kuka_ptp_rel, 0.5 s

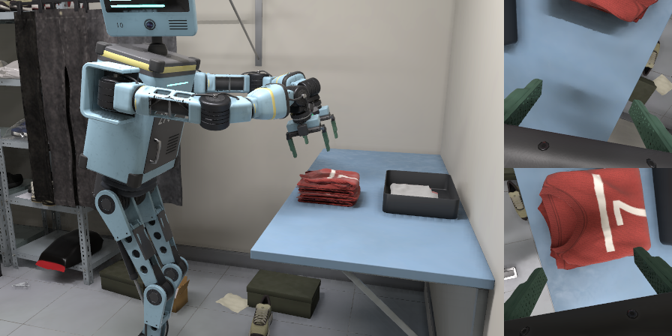R joints 96 0 -74 57 70 -78 -38, 613 53 1013, 25 23 -94, 97 1 26, 110. L joints 103 40 -87 80 73 -84 -48, 611 298 1015, 25 14 -96, -97 -1 -25, 110. Torso joints 484. Base. Camera 882 -1555 1361, -28 93 -25, 96 29 0

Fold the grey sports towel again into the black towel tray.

R: PTP_REL {A1 0.01, A2 -0.24, A3 0.02, A4 -0.64, A5 0.07, A6 0.11, A7 -0.37}
L: PTP_REL {A1 -0.06, A2 -0.21, A3 -0.02, A4 -0.46, A5 0.03, A6 0.09, A7 -0.24}
SET_base({forward -110.1, left -0.1, turn_left 0.09})
